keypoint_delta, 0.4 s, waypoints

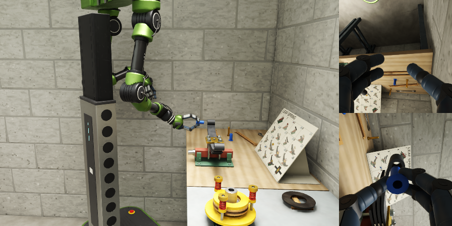R 171 434 1601, 100 0 -6, 0 -100 0, 8, tips 0 -13 145, 12 13 146, -12 11 145. L -115 338 1947, 38 89 -25, 38 10 92, 33, tips 0 25 145, 12 -24 146, -12 -24 146. Base. Camera 1435, 0 23 97, 100 -1 0

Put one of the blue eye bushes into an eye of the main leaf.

R508503497500486504499503504t500518493i500480491m500488495 L500500500502500504498499495t500500500i500500500m500500500 B500500500
